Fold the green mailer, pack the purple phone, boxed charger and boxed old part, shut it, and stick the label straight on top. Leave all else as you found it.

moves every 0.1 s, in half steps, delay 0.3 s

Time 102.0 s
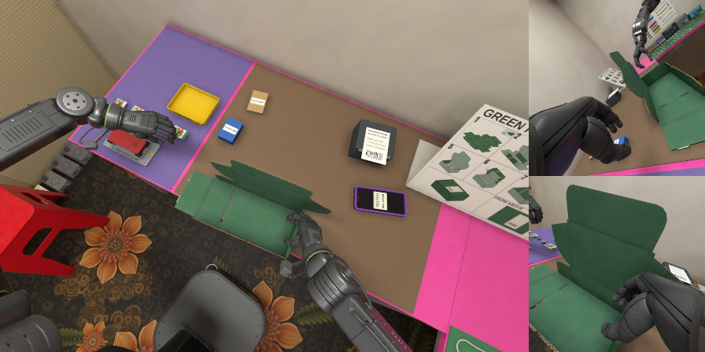C571 R513655269457590510523500597035t513516604i518563605m503564605r489564602l477565592e566595179 L429650325538593499407538502026t512480605i518441606m503441605r489441603l477439592e353602267

B493488533
B497495515
hold
hold
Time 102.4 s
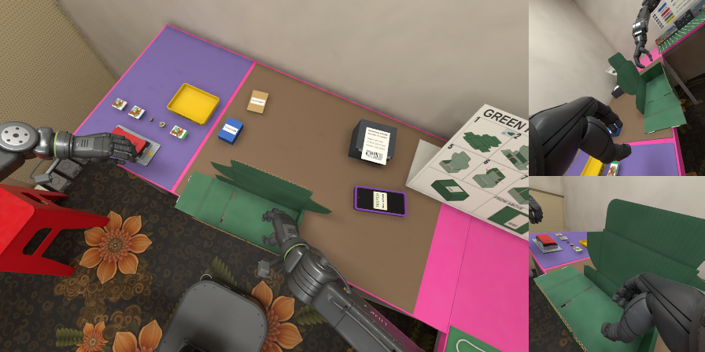C571 R500654269456590503506500600035t513516604i518563605m503564605r489564602l477565592e567595191 L407649310538592506409538486026t512480605i518441606m503441605r489441603l477439592e342602241

hold
hold
hold
hold
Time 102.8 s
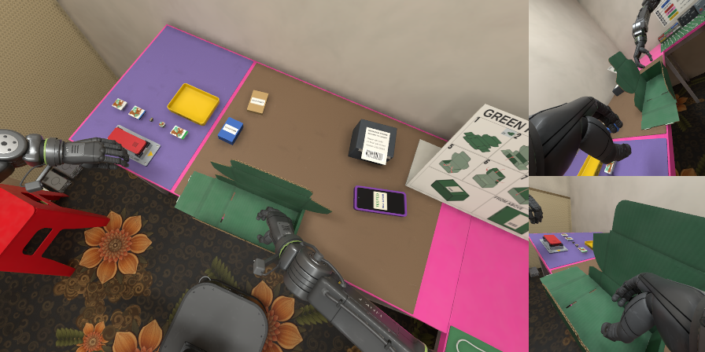C571 R498655270456590501504500600035t513516604i518563605m503564605r489564602l477565592e567595193 L404650309537593507409538484026t512480605i518441606m503441605r489441603l477439592e341602237

hold
hold
hold
hold
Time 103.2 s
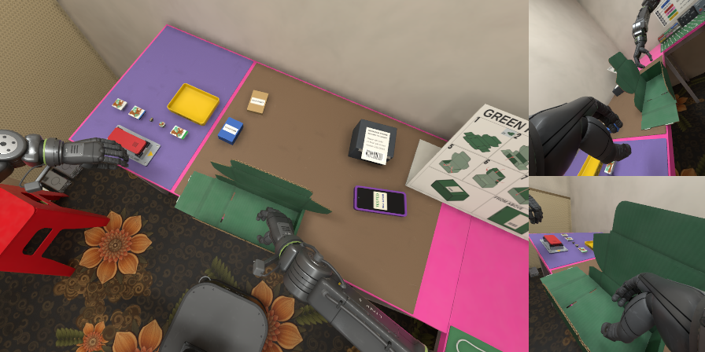C571 R498655270456590502504500600035t513516604i518563605m503564605r489564602l477565592e567595193 L404649308537593507409538484026t512480605i518441606m503441605r489441603l477439592e341602237

Rt500497501i499503501m500497499r500499500
Rt500490501i498511501m500486491r500490496l501496499
Rt500481501i497520500m501475475r501475482l503481493
Rt500478498i496519498m502478465r502472465l506468476
Rt500483498i497515497m502488469r503481462l505473463
Rm501496484r502494472l502487467
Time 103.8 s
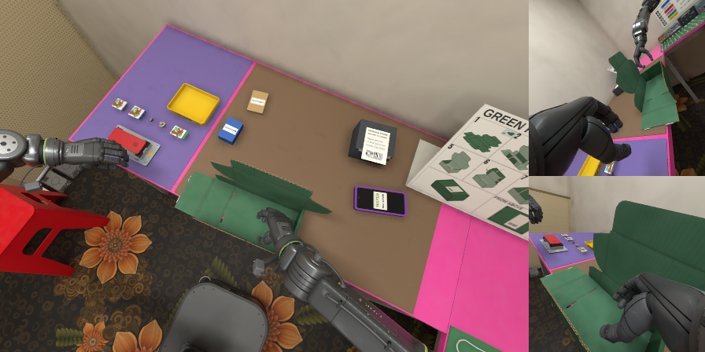C571 R498655270456590501504500600040t513510605i517570607m503554600r489558600l477563592e567595193 L404649309537593507409538484026t512480605i518441606m503441605r489441603l477439592e341602237

Rm500498494l500498483
Rm500500496r500500496l500500496
R501500498t500502501i500498501r500500498l500501497
R499508510t500508501i499493501m500501498 L513502499500502500500
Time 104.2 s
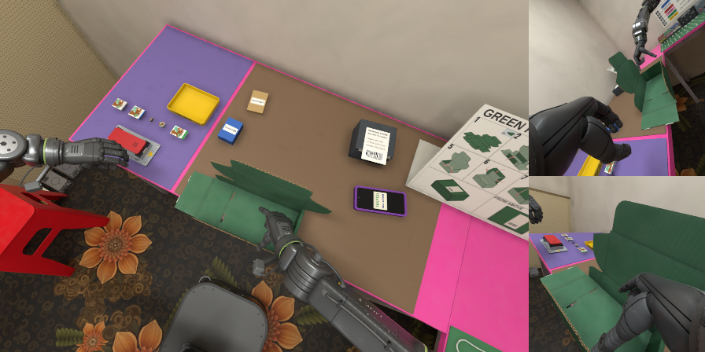C571 R498655270456590501504500600060t513490603i513589604m505536566r492534559l482532554e567595193 L404649309537593507409538484026t512480605i518441606m503441605r489441603l477439592e341602237

R498516522t500514501i499489501l500501498 L525506501501504498500
R497524532t500511501i499489501 L534512504501506498500e516504525
R496526534i500488500e490512520 L538512505501506498500e519508526
R495528532t500503499i500488500e481516530 L541514503501508498500e521508527
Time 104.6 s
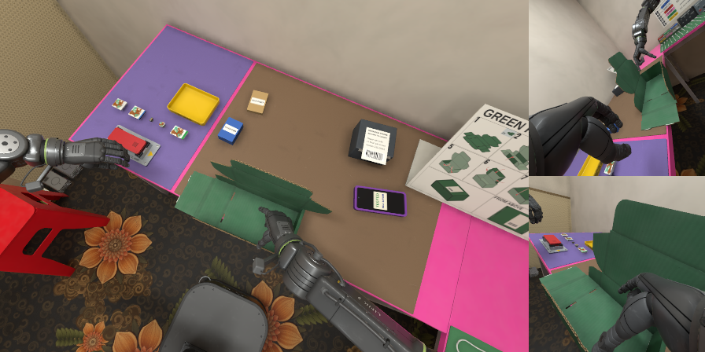C571 R497655270456590502504500600057t512492604i513586605m505537562r492534556l482533551e567596194 L404649309537593506409538484026t512480605i518441606m503441605r489441603l477439592e341602237

R494530529t500503498i500489500 L541512503501508496500e523506529
R492534527t500507499i500495500e488514519 L543514504501508496500e525510528
R493538525t500510500i500496500e482528526 L543514504501506498500e526514526
R491544518t500501500e481532524 L543512504501506498500e526518526
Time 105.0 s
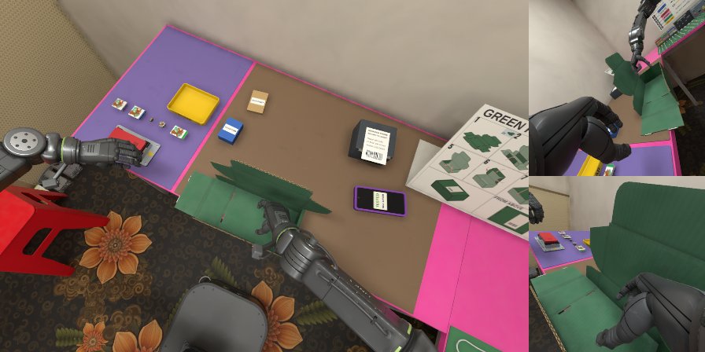C571 R496661277456590501503500600036t513504605i512569605m505537562r492534555l482533550e563598199 L412652310539592505409539489026t512480605i518441606m503441605r489441603l477439592e344602241

R490548514t500504500i501491499m500500499r500500499l500500499e482536520 L541512503501506498500e524522524
R488552507i500499500m500500501r499500500l501500500e482540518 L541512503501508496500
R488554505t500504500m500500501e483540514 L541514503501508496500e526522524
R489554503i500501500m500500501e483538516 L541514503501508496500e530524525
